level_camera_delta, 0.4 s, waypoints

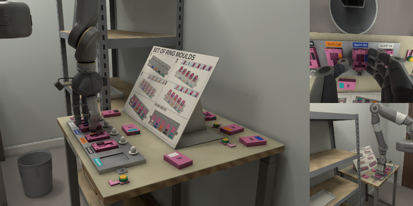R -221 336 910, -2 100 3, -45 -3 89, 40, tips 0 -36 175, 30 27 178, 0 27 178, -30 27 178. Base. Camera 376, 0 28 96, 100 0 0

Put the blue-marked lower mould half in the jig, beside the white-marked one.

R500503500500500500486t500512497i500492498m500493498r500493498 B500500500
